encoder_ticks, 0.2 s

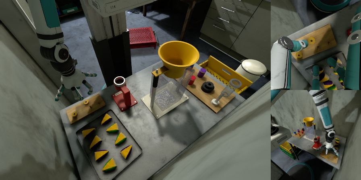R joints 53 48 112 1 21 -66, 337 -370 134, 0 1 -100, 98 19 0, 61, tips 0 -41 147, 110 -36 132, 22 30 146, -22 30 146, -113 -36 129. Torso joints 878. Camera 817 -334 673, -50 30 -81, 54 84 -3
2656,2594,3321,2062,2284,1302,61,0,-41,147,110,-36,132,22,30,146,-22,30,146,-113,-36,129,878

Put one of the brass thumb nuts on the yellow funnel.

2675,2662,3283,2056,2248,1311,54,0,-39,146,112,-37,130,19,27,146,-20,28,146,-111,-36,130,878
